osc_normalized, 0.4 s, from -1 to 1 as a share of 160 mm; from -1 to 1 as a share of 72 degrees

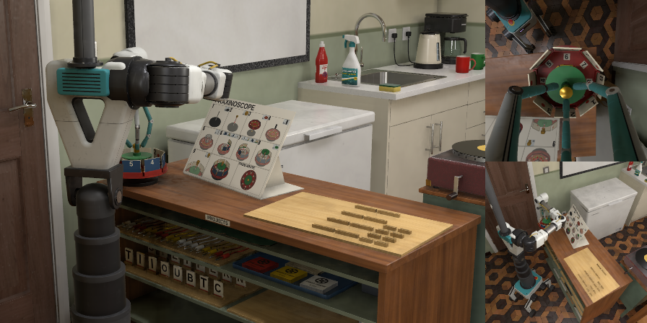R 583 111 949, 0 0 -100, 90 44 0, 35, tips 0 -25 199, 20 12 199, -21 12 200. Base. Camera -1814 -867 1543, 94 24 -25, 24 -97 0

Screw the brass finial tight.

[0.000, -0.004, 0.002, -0.005, -0.002, 0.630, 0.59, 0.000, 0.000, 0.000, 0.000, 0.000, 0.000, 0.000, 0.000, 0.000, 0.000, 0.000, 0.000]
